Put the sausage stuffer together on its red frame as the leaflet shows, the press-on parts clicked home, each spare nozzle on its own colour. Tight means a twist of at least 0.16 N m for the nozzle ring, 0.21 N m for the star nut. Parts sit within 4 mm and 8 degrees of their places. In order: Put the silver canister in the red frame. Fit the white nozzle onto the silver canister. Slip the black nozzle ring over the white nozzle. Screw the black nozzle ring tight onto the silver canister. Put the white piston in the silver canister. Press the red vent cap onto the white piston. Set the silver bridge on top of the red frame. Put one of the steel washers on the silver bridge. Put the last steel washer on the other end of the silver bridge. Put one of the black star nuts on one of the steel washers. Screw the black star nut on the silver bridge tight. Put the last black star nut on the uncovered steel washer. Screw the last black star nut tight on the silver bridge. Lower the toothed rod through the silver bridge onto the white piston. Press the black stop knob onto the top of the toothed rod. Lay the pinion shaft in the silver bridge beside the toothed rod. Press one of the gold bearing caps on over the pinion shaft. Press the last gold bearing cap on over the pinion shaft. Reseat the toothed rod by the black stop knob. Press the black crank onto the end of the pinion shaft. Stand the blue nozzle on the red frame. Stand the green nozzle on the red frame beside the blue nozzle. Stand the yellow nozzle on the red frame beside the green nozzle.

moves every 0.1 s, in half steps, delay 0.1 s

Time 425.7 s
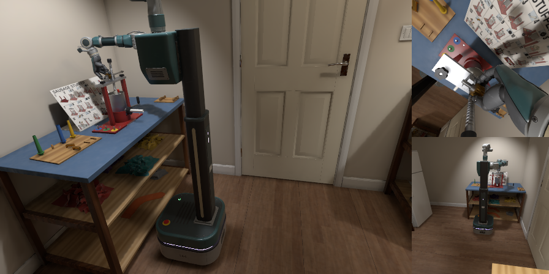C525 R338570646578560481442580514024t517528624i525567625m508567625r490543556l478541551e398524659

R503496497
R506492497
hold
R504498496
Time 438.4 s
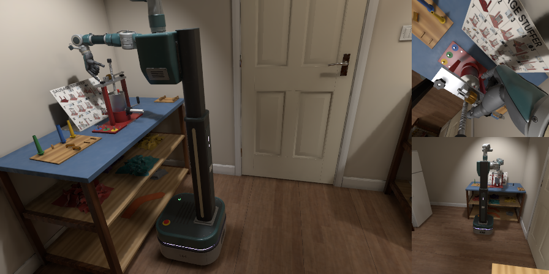C525 R327566645578560481442580514060t515495624i515596626m506544574r490540566l479539560e385521643

R491528398511490525500t500512500i500490500
R492528389513488526500t500503500i500497500
R489530386514486528500t501516500i501484500m500500498r500500498l500501498
R489534389514484528500t500504500i500497500m499500500r499500500l500500499
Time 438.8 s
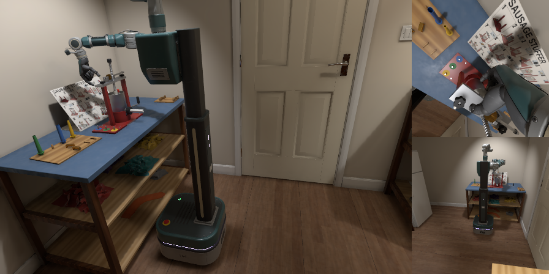C525 R324573624567574493428567516043t515507624i515586626m506544574r490540566l479539560e389521649

R489540392514482528500t500510499i500491499m500500499r500500499e484506479
R487548396514480528500t499497500i499504500m500500501r500500501l500500501e480506472
R484552399514480528500t500497500
R485558403514482528500i500504500
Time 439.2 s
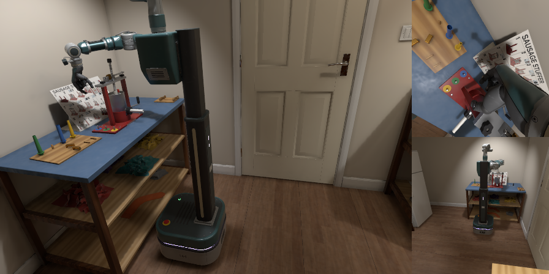C525 R321582603551586510414550511032t515514624i515580625m506544574r490540566l479539559e386522645

R484564407513482526500t500498500
R483568410513482526500
R482570411514482525500e468528437
R480570413511484525500
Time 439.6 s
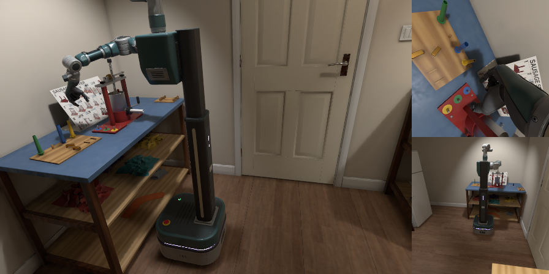C525 R316596584532592524405532504037t515511624i515582625m506544574r490540566l479539560e380527635

R482570414510484523500
R482574417510486523500
R482574417510486523500
R480574415509488522500e493580420
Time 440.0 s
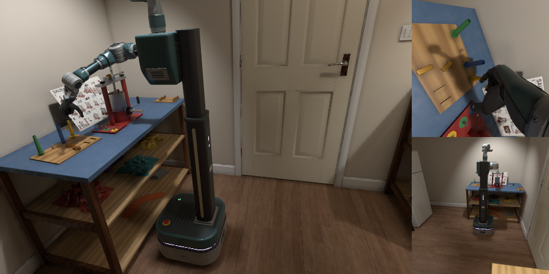C525 R311612566514593534402517495037t515511624i515582625m506544574r490540566l479539560e374535620

R480572418509492519500e506602420
R483572424508494517500e517608417
R486562434506496516500e523592420
R490548450505498512500e523568433
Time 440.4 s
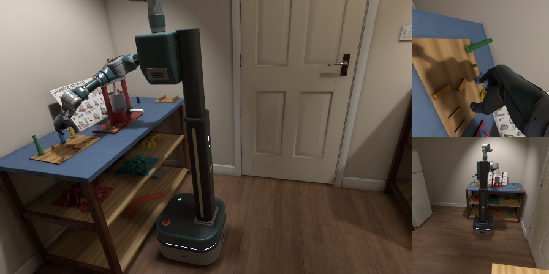C525 R306627549500592539401504489037t515511624i515582625m506544574r490540566l479539560e374554603

R493532468504500507500e518544451
R496516490
R500504500
hold
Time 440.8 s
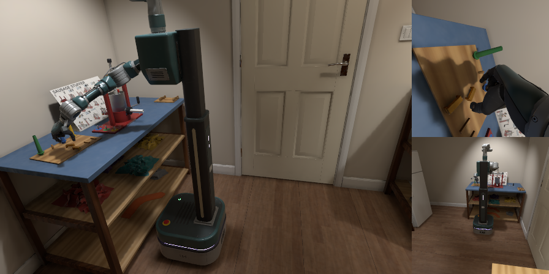C525 R305633544496591541401501490037t515511624i515582625m506544574r490540566l479539560e378564592

hold
hold
hold
R501500504
R500500506
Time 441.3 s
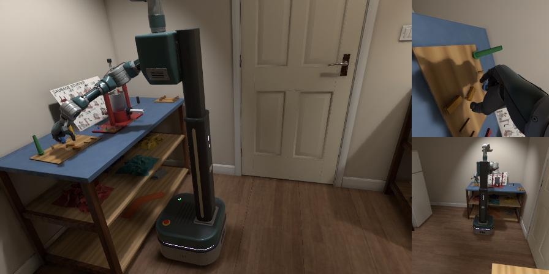C525 R305633544496591541401500489037t515511624i515582625m506544574r490540566l479539560e378564592

hold
R501498501
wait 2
R500512506e507514499
R499526511499500501500e514530501
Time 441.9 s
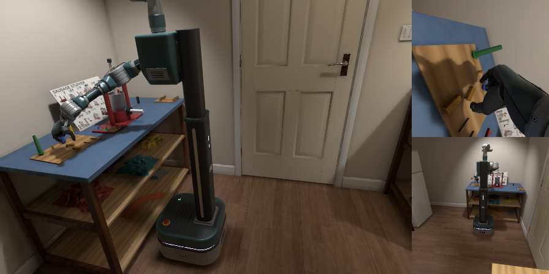C525 R304633545496591541401500490037t515511624i515582625m506544574r490540566l479539560e378564593

R499536517e518538500
R498538518e520536498
R501534516
R502524511
